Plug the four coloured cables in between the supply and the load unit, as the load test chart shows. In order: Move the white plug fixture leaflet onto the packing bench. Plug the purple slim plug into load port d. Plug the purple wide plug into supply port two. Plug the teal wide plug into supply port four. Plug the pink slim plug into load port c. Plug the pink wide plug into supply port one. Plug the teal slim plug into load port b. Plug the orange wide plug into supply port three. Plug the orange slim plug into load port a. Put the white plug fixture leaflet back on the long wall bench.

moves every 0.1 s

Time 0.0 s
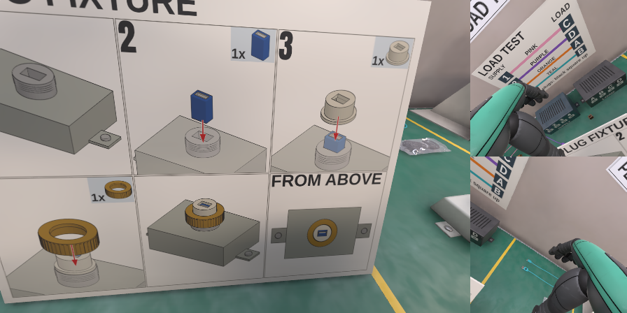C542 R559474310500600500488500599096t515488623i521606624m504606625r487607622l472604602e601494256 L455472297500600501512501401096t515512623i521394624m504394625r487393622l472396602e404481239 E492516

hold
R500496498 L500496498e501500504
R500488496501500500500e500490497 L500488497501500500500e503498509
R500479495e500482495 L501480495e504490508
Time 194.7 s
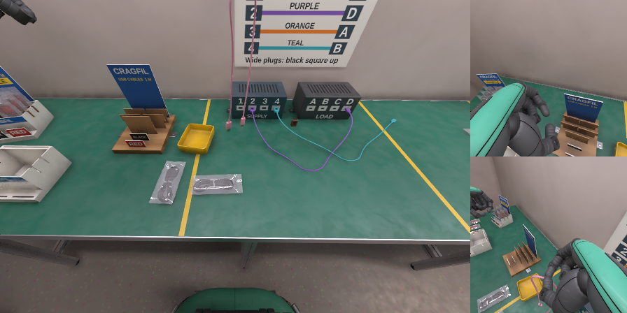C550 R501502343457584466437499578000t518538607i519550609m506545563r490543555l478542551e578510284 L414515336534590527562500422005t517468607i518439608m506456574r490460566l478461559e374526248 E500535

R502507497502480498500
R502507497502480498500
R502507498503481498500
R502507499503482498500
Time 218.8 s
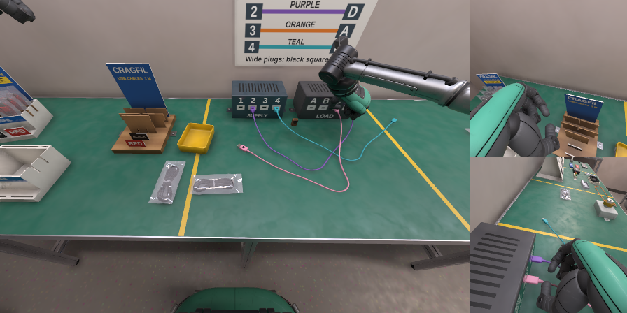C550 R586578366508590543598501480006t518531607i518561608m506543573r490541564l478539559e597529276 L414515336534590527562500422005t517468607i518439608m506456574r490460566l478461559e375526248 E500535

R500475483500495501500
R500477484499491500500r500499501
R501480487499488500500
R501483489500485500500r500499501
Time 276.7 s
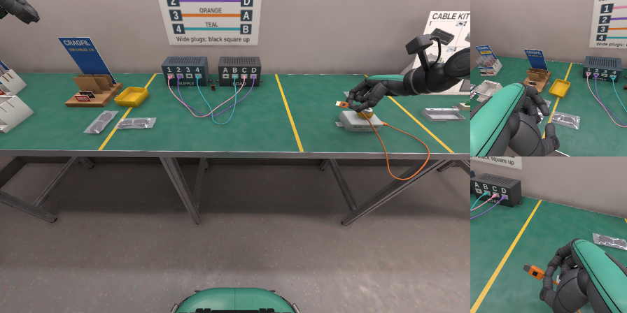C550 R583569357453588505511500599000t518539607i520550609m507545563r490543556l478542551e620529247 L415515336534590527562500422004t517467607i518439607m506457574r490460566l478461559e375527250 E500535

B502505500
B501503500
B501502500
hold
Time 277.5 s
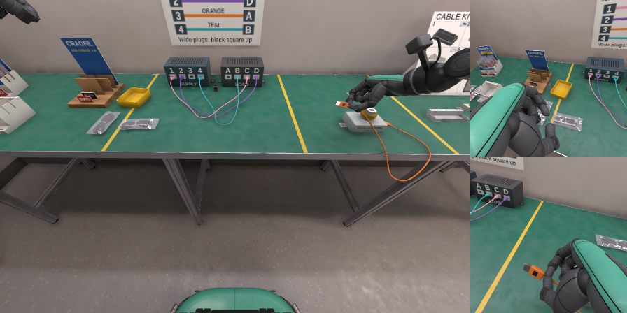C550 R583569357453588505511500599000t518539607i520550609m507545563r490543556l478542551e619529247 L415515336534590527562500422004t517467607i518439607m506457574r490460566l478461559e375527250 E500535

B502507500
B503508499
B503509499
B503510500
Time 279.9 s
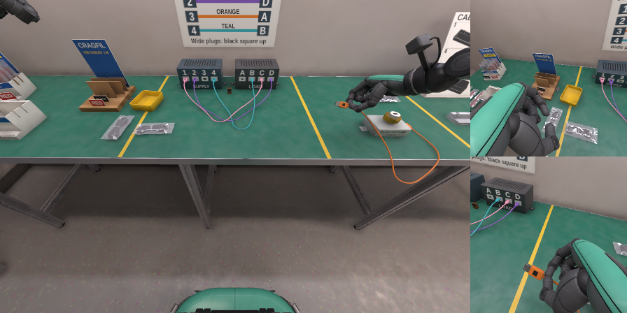C550 R583570357453588505511500599000t518539607i520550609m507545563r490543556l478542551e619529247 L415515336534590527562500422004t517467607i518439607m506457574r490460566l478461559e375527250 E500535

B504510500
B503510500
B503509500
B503508500
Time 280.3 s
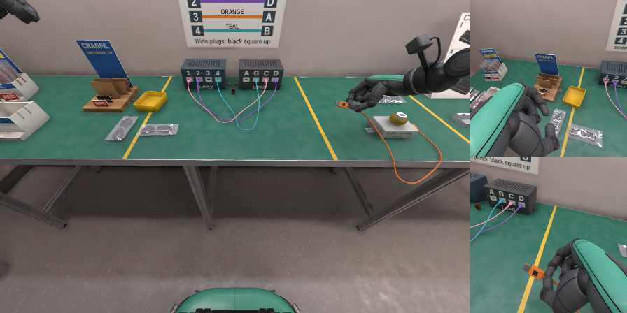C550 R583570357453588505511500599000t518539607i520550609m507545563r490543556l478542551e620529247 L415515336534590527562500422004t517467607i518439607m506457574r490460566l478461559e375527250 E500535

B503507499
B502506500
B502505500
B501504500
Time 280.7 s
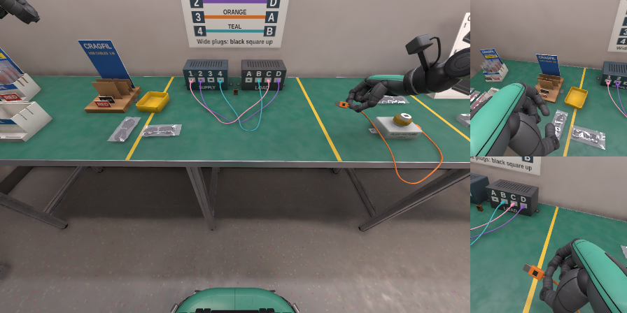C550 R583570357453588505511500599000t518539607i520550609m507545563r490543556l478542551e620529247 L415515336534590527562500422004t517467607i518439607m506457574r490460566l478461559e375527250 E500535

hold
hold
B501501500
B502503500
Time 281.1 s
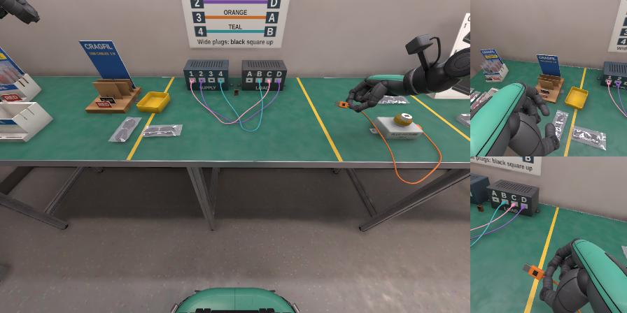C550 R583570357453588505511500599000t518539607i520550609m507545563r490543556l478542551e619529247 L415515336534590527562500422004t517467607i518439607m506457574r490460566l478461559e375527250 E500535

B502505500
B502506500
B502507500
B503508500
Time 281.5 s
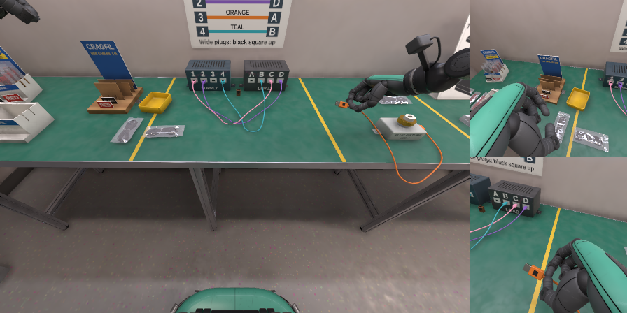C550 R583569357453588505511500599000t518539607i520550609m507545563r490543556l478542551e620529247 L415515336534590527562500422004t517467607i518439607m506457574r490460566l478461559e375527250 E500535

B503509499
B504510499
B504510500
B504510500
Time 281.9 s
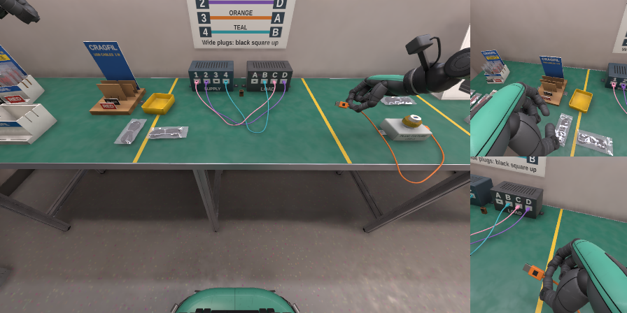C550 R583570357453588505511500599000t518539607i520550609m507545563r490543556l478542551e619529247 L415515336534590527562500422004t517467607i518439607m506457574r490460566l478461559e375527250 E500535

B503509500
B503509500
B503508500
B503508500
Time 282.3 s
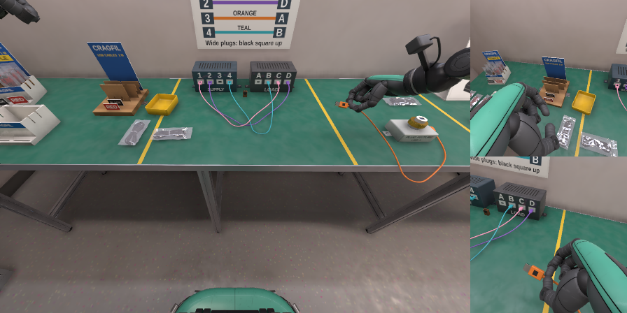C550 R583569357453588505511500599000t518539607i520550609m507545563r490543556l478542551e619529247 L415515336534590527562500422004t517467607i518439607m506457574r490460566l478461559e375527250 E500535

B502506500
B502505500
hold
B501502500
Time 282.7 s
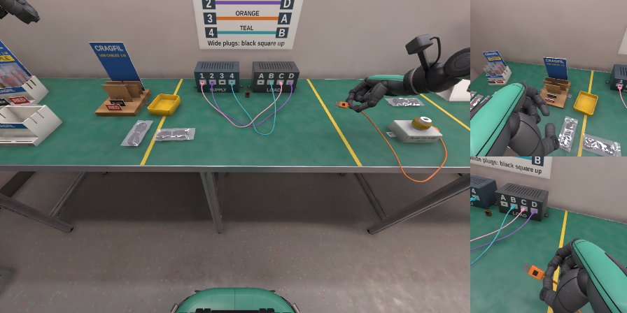C550 R583569357453588505511500599000t518539607i520550609m507545563r490543556l478542551e620529247 L415515336534590527562500422004t517467607i518439607m506457574r490460566l478461559e375527250 E500535

hold
B501502499
B501503500
B501505500
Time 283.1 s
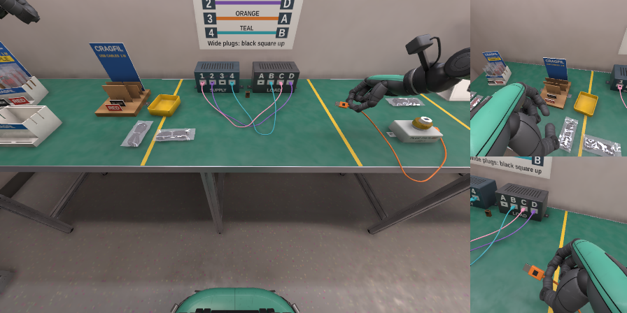C550 R583570357453588505511500599000t518539607i520550609m507545563r490543556l478542551e619529247 L415515336534590527562500422004t517467607i518439607m506457574r490460566l478461559e375527250 E500535

B502506500
B503507499
B503508500
B503509500
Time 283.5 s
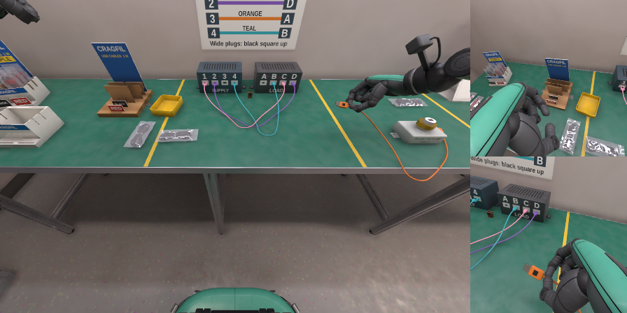C550 R583570357453588505511500599000t518539607i520550609m507545563r490543556l478542551e619529247 L415515336534590527562500422004t517467607i518439607m506457574r490460566l478461559e375527250 E500535

B504510500
B504510500
B504510500
B503510499
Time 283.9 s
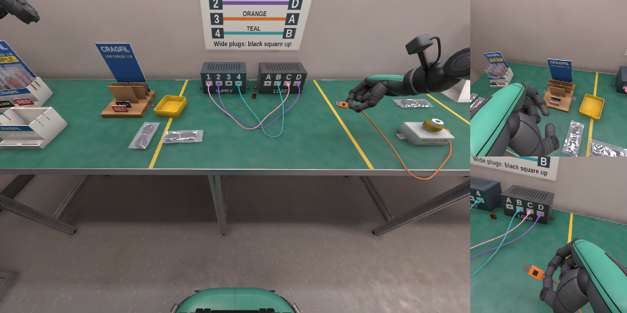C550 R583570357453588505511500599000t518539607i520550609m507545563r490543556l478542551e620529247 L415515336534590527562500422004t517467607i518439607m506457574r490460566l478461559e375527250 E500535

B503509499
B503508500
B503507500
B502506500
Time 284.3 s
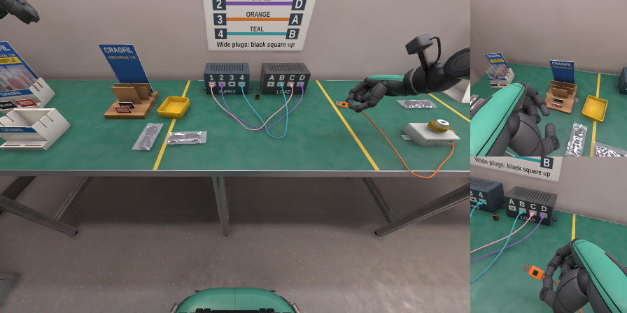C550 R583570357453588505511500599000t518539607i520550609m507545563r490543556l478542551e620529247 L415515336534590527562500422004t517467607i518439607m506457574r490460566l478461559e375527250 E500535

B502504500
B501503500
hold
B500501500
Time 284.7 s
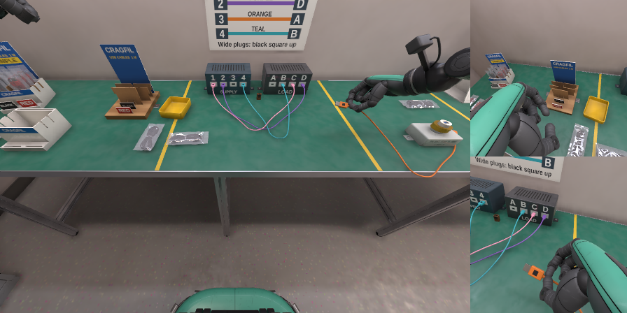C550 R583570357453588505511500599000t518539607i520550609m507545563r490543556l478542551e620529247 L415515336534590527562500422004t517467607i518439607m506457574r490460566l478461559e375527250 E500535

B501502500
B501504500
B502505500
B502506500
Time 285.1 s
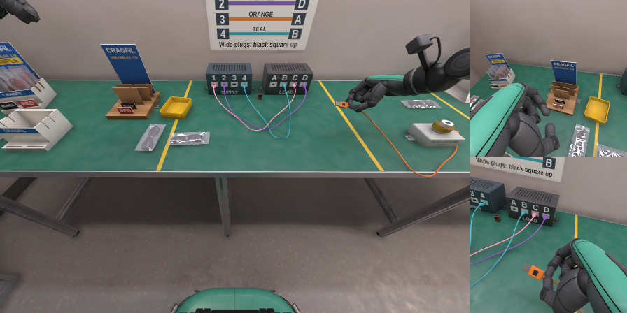C550 R583570357453588505511500599000t518539607i520550609m507545563r490543556l478542551e619529247 L415515336534590527562500422004t517467607i518439607m506457574r490460566l478461559e375527250 E500535

B503507500
B503508500
B504509500
B504510499
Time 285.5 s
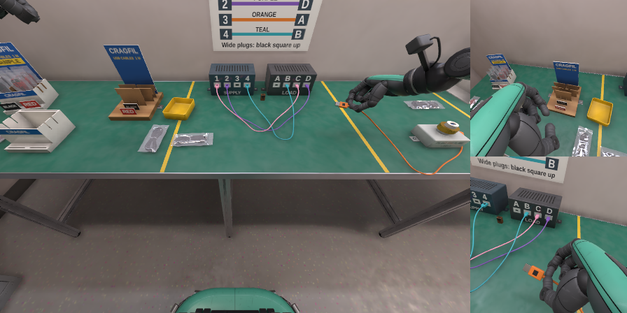C550 R583570357453588505511500599000t518539607i520550609m507545563r490543556l478542551e619529247 L415515336534590527562500422004t517467607i518439607m506457574r490460566l478461559e375527250 E500535

B504510499
B503510500
B503510500
B503509500
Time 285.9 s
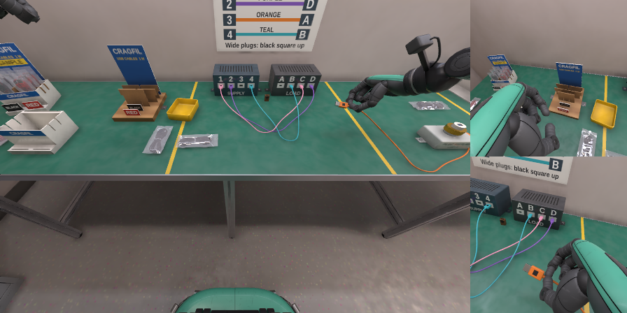C550 R583570357453588505511500599000t518539607i520550609m507545563r490543556l478542551e619529247 L415515336534590527562500422004t517467607i518439607m506457574r490460566l478461559e375527250 E500535

B503508500
B503507500
B502506499
B501504500
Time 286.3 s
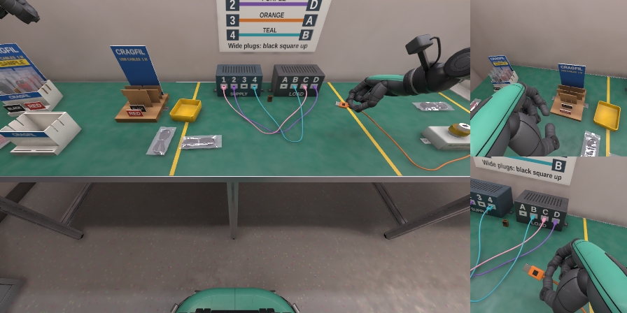C550 R583570357453588505511500599000t518539607i520550609m507545563r490543556l478542551e620529247 L415515336534590527562500422004t517467607i518439607m506457574r490460566l478461559e375527250 E500535

B501503500
hold
hold
B500501500
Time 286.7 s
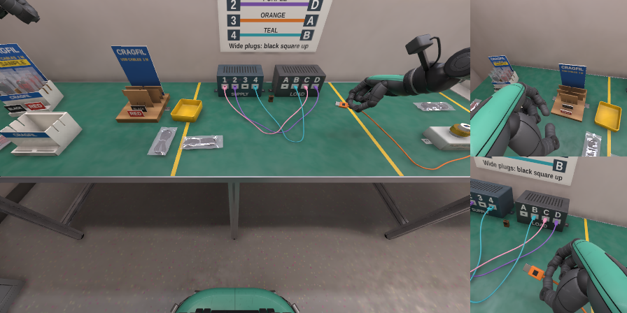C550 R583570357453588505511500599000t518539607i520550609m507545563r490543556l478542551e620529247 L415515336534590527562500422004t517467607i518439607m506457574r490460566l478461559e375527250 E500535

B501502500
B501503500
B502504500
B502505500
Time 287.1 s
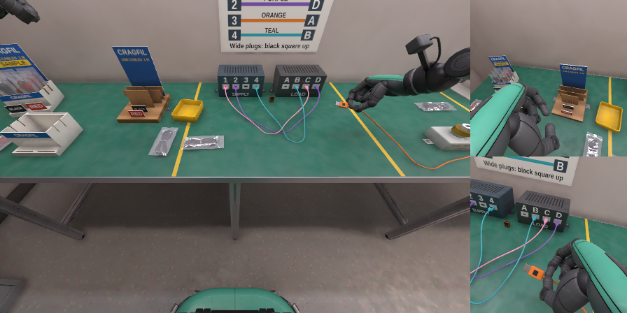C550 R583570357453588505511500599000t518539607i520550609m507545563r490543556l478542551e619529247 L415515336534590527562500422004t517467607i518439607m506457574r490460566l478461559e375527250 E500535

B502505500
B502506500
B503507500
B503508500
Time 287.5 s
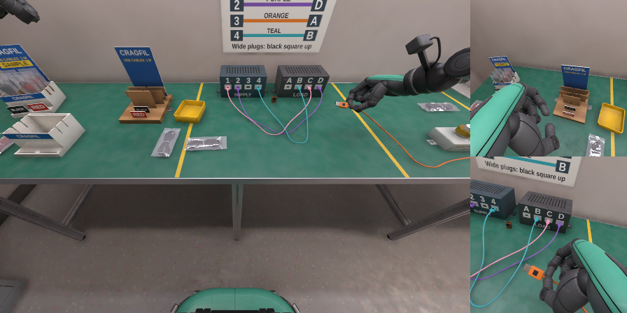C550 R583570357453588505511500599000t518539607i520550609m507545563r490543556l478542551e619529247 L415515336534590527562500422004t517467607i518439607m506457574r490460566l478461559e375527250 E500535

B503509500
B503510499
B504510499
B504511500
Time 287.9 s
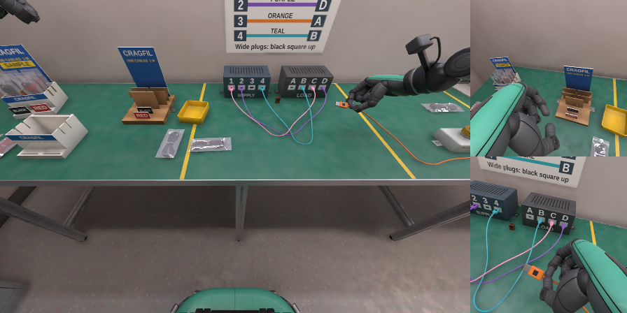C550 R583569357453588505511500599000t518539607i520550609m507545563r490543556l478542551e620529247 L415515336534590527562500422004t517467607i518439607m506457574r490460566l478461559e375527250 E500535

B504512500
B504512499
B505513500
B505514500
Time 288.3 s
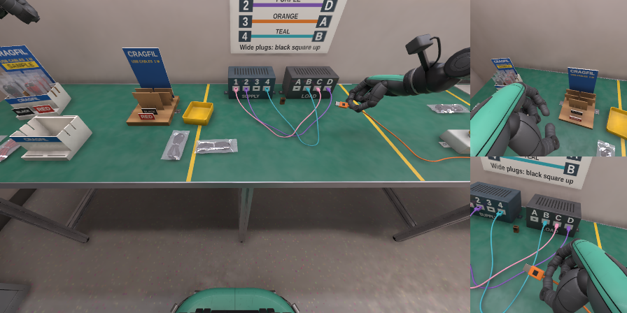C550 R583569357453588505511500599000t518539607i520550609m507545563r490543556l478542551e619529247 L415515336534590527562500422004t517467607i518439607m506457574r490460566l478461559e375527250 E500535

B505514500
B506514499
B506515499
B506516499
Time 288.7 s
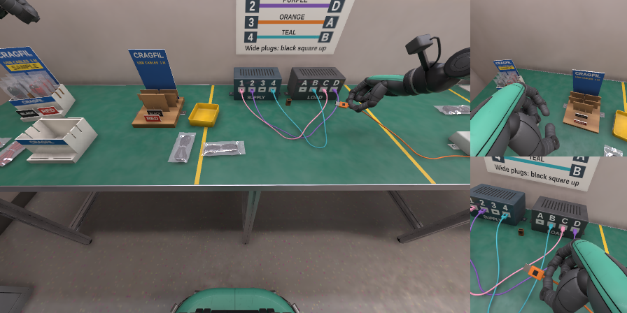C550 R583570357453588505511500599000t518539607i520550609m507545563r490543556l478542551e619529247 L415515336534590527562500422004t517467607i518439607m506457574r490460566l478461559e375527250 E500535

B505516500
B506516500
B506516500
B506517500
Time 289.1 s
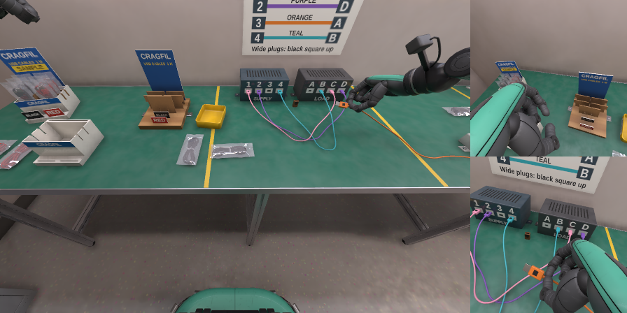C550 R583569357453588505511500599000t518539607i520550609m507545563r490543556l478542551e619529247 L415515336534590527562500422004t517467607i518439607m506457574r490460566l478461559e375527250 E500535

B506517499
B507517499
B506517500
B506517500
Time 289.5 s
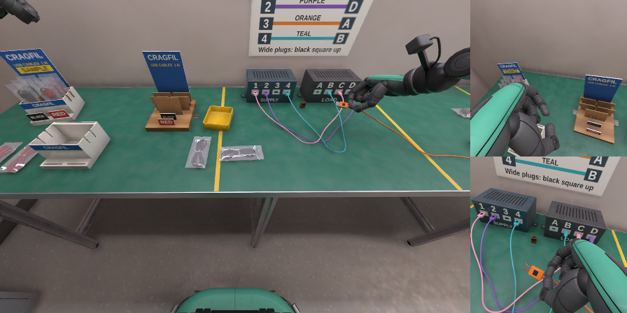C550 R583570357453588505511500599000t518539607i520550609m507545563r490543556l478542551e619529247 L415515336534590527562500422004t517467607i518439607m506457574r490460566l478461559e375527250 E500535

B506517499
B507517499
B506517500
Rt501512492i502489491 B506517500
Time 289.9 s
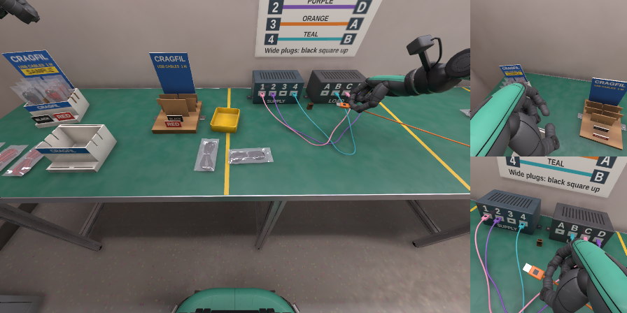C550 R584570357453588505511500599000t518539607i520550609m507545563r490543556l478542551e619529247 L415515336534590527562500422004t517467607i518439607m506457574r490460566l478461559e375527250 E500535

Rt502514491i503487490 B506517500
Rt502516490i503486489 B507517501
Rt502518489i504484488 B506517501
Rt503519488i504483486 B506517501
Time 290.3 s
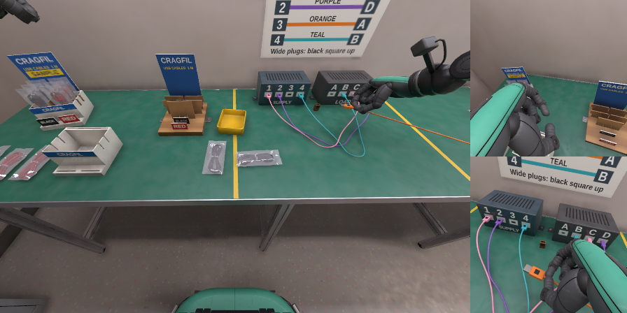C550 R586571357453588505512501599000t514541605i520548607m507545563r490543556l478542551e619529246 L415514336533590527562500422004t517467607i518439607m506457574r490460566l478461559e374527250 E500535

Rt507518489i504484487 B506517501
Rt507518488i504484486 B506516499
Rt507518488 B505514498
Rt505501500i500502500 B505513498
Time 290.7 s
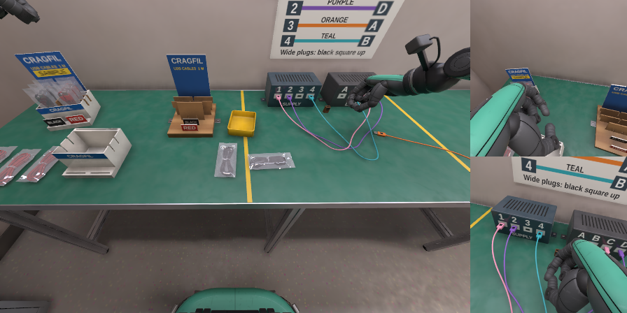C550 R583569357453588505511500599000t512544604i520544605m507545563r490543556l478542551e620529247 L415515336534590527562500422004t517467607i518439607m506457574r490460566l478461559e376527250 E500535

Ri499505502m500499504r500498503l501499503 B505513499
Rt506502501i499503501m500499506r500498505l501498504 B505513499
R499499500500500499500t507507497i501496497 B505513500
R500500500t506508496i501495496m500501498r500501498l500501498 B505513500
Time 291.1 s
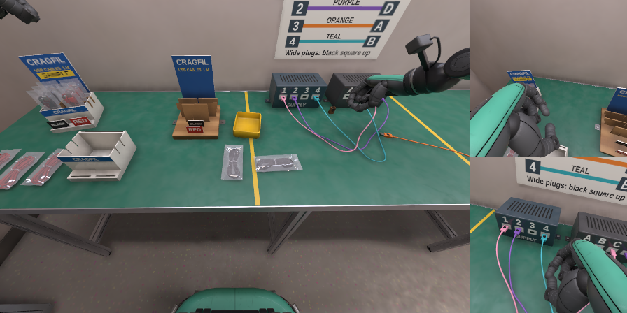C550 R583569357453588505511500599000t512542605i520549607m507544568r490541560l479540555e620529247 L415515336534590527562500422004t517467607i518439607m506457574r490460566l478461559e375527250 E500535

Rt506503498i501499498m500500497r500501497l500500498 B504512499
Rt505500500i500501500l500500498 B504511499
Rt504498501i499503501m499500500r499500500l500500501 B504510500
Rt504498500i500502500m499500503r500499503l500500502 B503509500
